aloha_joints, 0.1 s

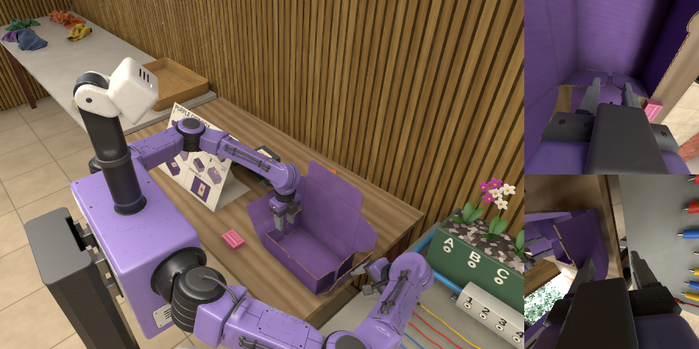R joints 73 64 94 82 -36 -84 30, 529 -301 106, -2 57 -82, 3 -82 -57, 67. L joints 85 20 79 85 -66 -92 6, 514 37 85, 1 0 -100, -100 -5 -1, 41. Torso joints 761. Base. Camera -69 -674 1043, 45 64 -63, 80 -59 -3
[1.488, 0.356, 1.384, 1.478, -1.153, -1.613, 0.098, 0.44, 1.274, 1.116, 1.633, 1.430, -0.635, -1.462, 0.528, 0.71, 0.761, 0.000, 0.000, 0.000]

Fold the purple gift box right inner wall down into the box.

[1.480, 0.352, 1.382, 1.466, -1.155, -1.609, 0.089, 0.45, 1.229, 1.062, 1.655, 1.494, -0.575, -1.342, 0.519, 0.87, 0.758, 0.000, 0.000, 0.000]
